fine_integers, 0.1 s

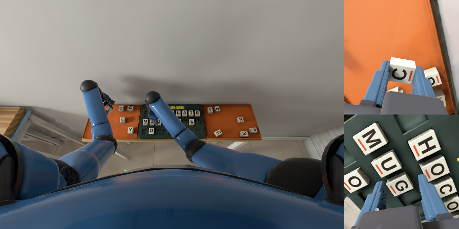R 469 95 59, 0 0 -100, 95 -30 0, 51. L 529 415 69, 0 0 -100, 86 -51 0, 37. Base. Head 0 62. Camera 95 1 821, 47 0 -88, 0 -100 0
46873,9545,5893,-25305,-18578,-3,5100,52948,41528,6939,-27295,-15455,5,3700,0,0,0,-9,10822

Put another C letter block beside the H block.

47889,4153,5860,-28147,-13902,-5,5100,52864,38336,6902,-29518,-10609,-4,0,14,-11,0,-13,10821
